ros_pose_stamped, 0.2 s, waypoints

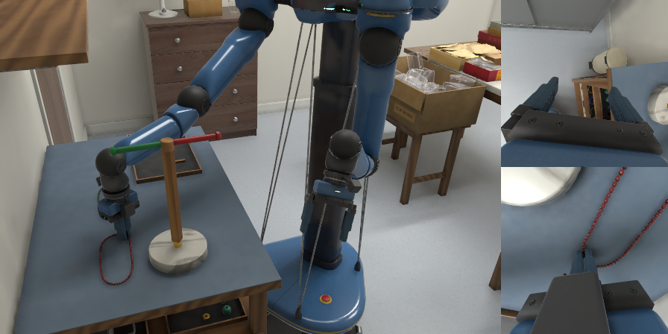R 716 -168 12, 0 0 -100, 100 4 0, 4. L 449 297 85, 49 10 -87, 61 -75 25, 94. Base. Camera 1244 710 777, -67 -55 -50, -63 78 0
right_pose: {position: {x: 0.7159, y: -0.1680, z: 0.0120}, orientation: {x: 0.693, y: 0.721, z: 0.000, w: 0.000}}
right_gripper: {position: 0.0045}
left_pose: {position: {x: 0.4494, y: 0.2971, z: 0.0852}, orientation: {x: 0.900, y: 0.350, z: 0.256, w: 0.042}}
left_gripper: {position: 0.0937}
base: {forward: 0.0000, left: 0.0000, turn_left: 0.000}

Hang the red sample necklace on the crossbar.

right_pose: {position: {x: 0.7160, y: -0.1680, z: 0.0107}, orientation: {x: 0.693, y: 0.721, z: 0.000, w: 0.000}}
right_gripper: {position: 0.0000}
left_pose: {position: {x: 0.4499, y: 0.2970, z: 0.0850}, orientation: {x: 0.900, y: 0.350, z: 0.255, w: 0.042}}
base: {forward: 0.0002, left: 0.0000, turn_left: 0.000}
